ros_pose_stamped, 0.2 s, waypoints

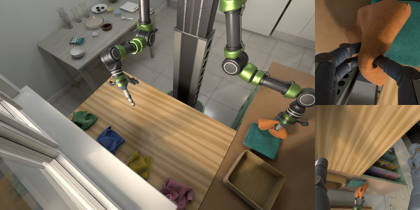R 472 -55 1093, -20 31 -93, -83 -55 0, 126, tips 0 -75 146, 12 74 147, -12 74 147. L 151 684 960, -21 0 -98, 98 0 -21, 7, tips 0 11 142, 12 -14 146, -12 -13 145. Base. Camera 820 407 1833, -40 -35 -85, -57 82 -7
right_pose: {position: {x: 0.4723, y: -0.0554, z: 1.0927}, orientation: {x: -0.865, y: 0.466, z: 0.166, w: 0.088}}
right_gripper: {position: 0.1261}
right_thumb: {thumb_x: 0.0000, thumb_y: -0.0754, thumb_z: 0.1459}
right_index: {index_x: 0.0115, index_y: 0.0735, index_z: 0.1472}
right_middle: {middle_x: -0.0115, middle_y: 0.0743, middle_z: 0.1468}
left_pose: {position: {x: 0.1513, y: 0.6841, z: 0.9598}, orientation: {x: -0.704, y: -0.702, z: 0.077, w: 0.073}}
left_gripper: {position: 0.0066}
left_thumb: {thumb_x: 0.0000, thumb_y: 0.0106, thumb_z: 0.1421}
left_index: {index_x: 0.0115, index_y: -0.0137, index_z: 0.1460}
left_middle: {middle_x: -0.0115, middle_y: -0.0126, middle_z: 0.1451}
base: {forward: 0.0000, left: 0.0000, turn_left: 0.000}

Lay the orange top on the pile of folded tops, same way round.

right_pose: {position: {x: 0.4723, y: -0.0552, z: 1.0929}, orientation: {x: -0.865, y: 0.466, z: 0.166, w: 0.088}}
right_index: {index_x: 0.0115, index_y: 0.0744, index_z: 0.1473}
right_middle: {middle_x: -0.0115, middle_y: 0.0742, middle_z: 0.1469}
left_pose: {position: {x: 0.1623, y: 0.6849, z: 0.9538}, orientation: {x: -0.702, y: -0.704, z: 0.074, w: 0.073}}
left_gripper: {position: 0.0000}
left_thumb: {thumb_x: 0.0000, thumb_y: -0.0036, thumb_z: 0.1356}
left_index: {index_x: 0.0115, index_y: 0.0010, index_z: 0.1397}
left_middle: {middle_x: -0.0115, middle_y: 0.0005, middle_z: 0.1396}
